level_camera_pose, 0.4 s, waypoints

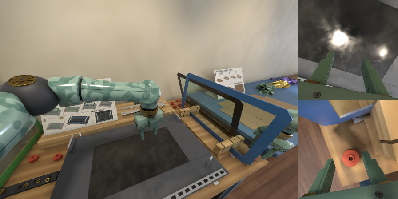R 559 491 311, -24 97 -6, -24 0 97, 50. L -2 359 310, -1 100 0, 90 1 44, 50. Base. Head 0 30. Camera 545, 0 50 87, 100 0 0
R640623328476597494476500597050 L499590328499600500590501544050 B500500500 E500500

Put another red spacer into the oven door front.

R640634328476597494477500597050
